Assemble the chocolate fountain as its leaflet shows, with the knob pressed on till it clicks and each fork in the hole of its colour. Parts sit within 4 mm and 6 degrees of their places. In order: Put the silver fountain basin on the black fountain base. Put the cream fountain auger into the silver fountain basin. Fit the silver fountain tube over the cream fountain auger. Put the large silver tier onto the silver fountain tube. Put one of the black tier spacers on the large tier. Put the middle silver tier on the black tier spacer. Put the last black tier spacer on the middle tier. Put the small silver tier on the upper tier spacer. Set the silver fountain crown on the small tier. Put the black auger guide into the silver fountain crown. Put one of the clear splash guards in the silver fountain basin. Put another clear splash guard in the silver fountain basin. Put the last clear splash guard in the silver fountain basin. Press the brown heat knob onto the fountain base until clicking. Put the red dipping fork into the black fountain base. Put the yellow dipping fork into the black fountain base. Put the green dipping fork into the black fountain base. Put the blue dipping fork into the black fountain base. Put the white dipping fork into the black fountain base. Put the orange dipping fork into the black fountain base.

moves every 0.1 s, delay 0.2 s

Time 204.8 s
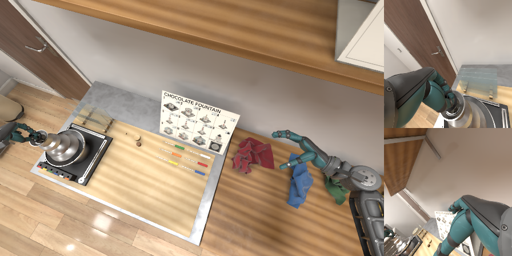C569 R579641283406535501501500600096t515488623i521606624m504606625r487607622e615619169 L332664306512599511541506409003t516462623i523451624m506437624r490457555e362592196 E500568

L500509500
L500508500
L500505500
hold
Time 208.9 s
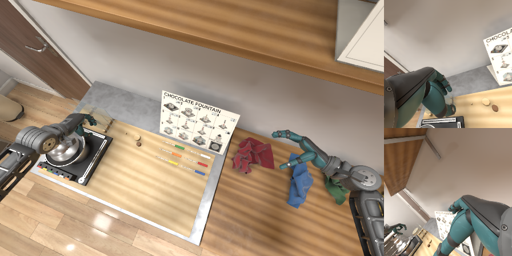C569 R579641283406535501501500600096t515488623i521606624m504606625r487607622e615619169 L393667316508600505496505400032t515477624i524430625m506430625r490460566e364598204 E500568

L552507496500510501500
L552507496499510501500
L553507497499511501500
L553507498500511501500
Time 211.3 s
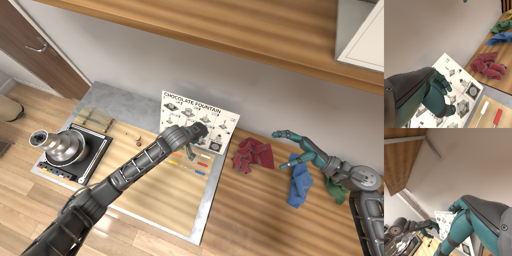C569 R579641283406535501501500600096t515488623i521606624m504606625r487607622e615619169 L510680308502600502427502432032t515477624i524430625m506430625r490460566e419638236 E500568

B501504502
B504511504
B507518507
B510526510
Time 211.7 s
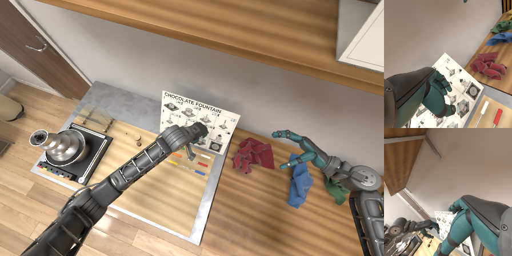C569 R579641283406535500501500600096t515488623i521606624m504606625r487607622e614619169 L509680308502600502427502431032t515477624i524430625m506430625r490460566e419638236 E500568

B512532513
B515539515
B518544517
B521549519
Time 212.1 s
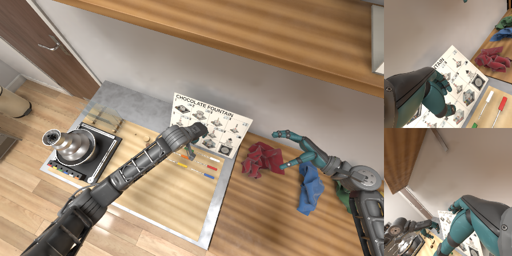C568 R575642287406535499499500600096t515488623i521606624m504606625r487607622e614619173 L505680312502600502428502431032t515477624i524430625m506430625r490460566e417638239 E500568

B524554521
B526557523
B528560524
B530561525
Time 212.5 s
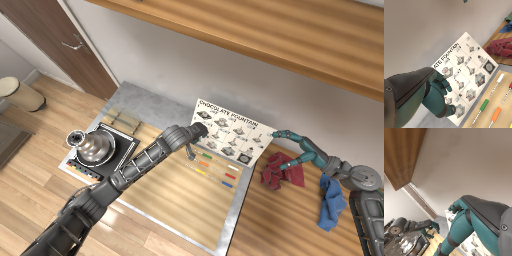C568 R571640288406535499499500600096t515488623i521606624m504606625r487607622e611618173 L501678312502600502428502430032t515477624i524430625m506430625r490460566e415636238 E500568

B533562526
B534562526
B535561525
B535559525
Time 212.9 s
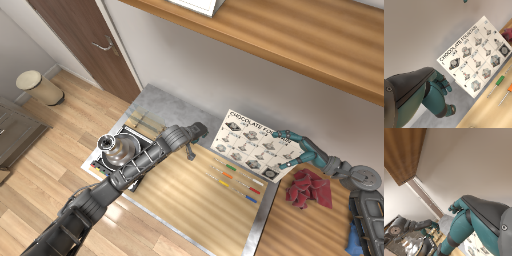C567 R566640293406535498498500600096t515488623i521606624m504606625r487607622e605618180 L497679316502600502429503430032t515477624i524430625m506430625r490460566e407637242 E500568

B535557524
B535553523
B533549521
B531544520
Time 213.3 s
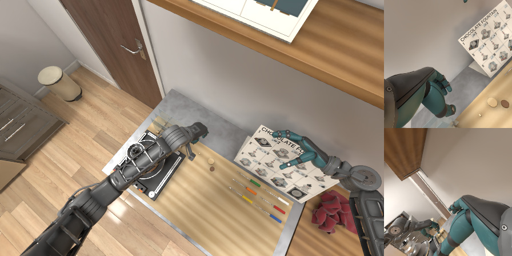C568 R572641288406535499499500600096t515488623i521606624m504606625r487607622e613619172 L503679312502600502428502430032t515477624i524430625m506430625r490460566e416637238 E500568

B529539518
B525534516
B522528513
B518522510
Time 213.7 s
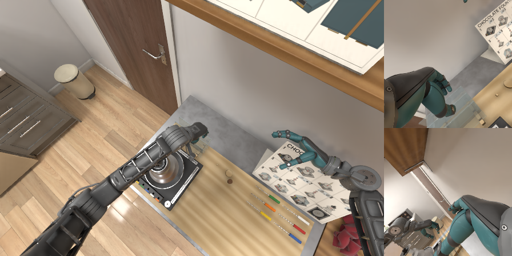C568 R576641289406535499499500600096t515488623i521606624m504606625r487607622e616619174 L506680312502600502429503430032t515477624i524430625m506430625r490460566e419638238 E500568

B513516507
B508510505
hold
hold
